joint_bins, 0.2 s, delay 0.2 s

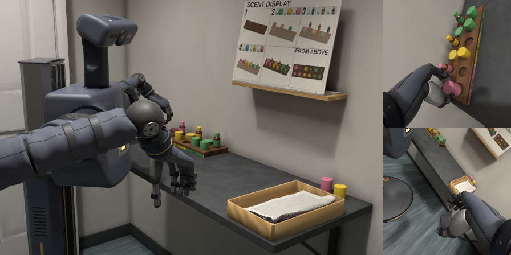R joints 83 105 -63 131 128 -75 -39, 304 -323 973, 0 0 -100, 39 92 0, 62, tips 15 9 125, 21 85 125, 4 85 126, -13 86 122, -27 88 109. L joints 111 133 -84 76 97 -78 -66, 109 778 889, 1 24 -97, -100 3 0, 31, tips 15 -25 124, 24 -71 125, 7 -71 125, -10 -43 56, -22 -42 51. Torso joints 571. Base. Camera 436 -1190 1342, -9 97 -24, 100 9 1

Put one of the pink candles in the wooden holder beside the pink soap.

128 128 128 128 128 128 128 165 128 128 128 128 128 128 128 128 128 128 128 128 128 128 128 130 127 124 126 128 130 127 43 128 128 128 128 128 128 128 128 128 128 128 128 128 128 128 128 128 128 128
